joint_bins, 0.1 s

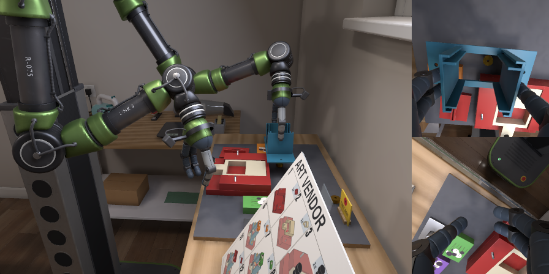R joints -23 -16 130 -38 -98 -119, 369 -172 126, 0 0 -100, -65 76 0, 34, tips 0 -26 146, 12 26 146, -12 25 147. L joints -5 23 88 41 -103 106, 593 109 140, 0 0 -100, -1 -100 0, 88, tips 0 52 145, 12 -53 147, -12 -53 147. Torso joints 730. Base. Camera 479 -817 506, -13 91 -39, 99 12 -5

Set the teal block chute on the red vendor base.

128 128 128 128 128 128 70 128 128 128 128 128 128 128 128 128 120 120 143 127 127 138 147 128 128 128 128 128 128 128 128 128 128 128 128 128
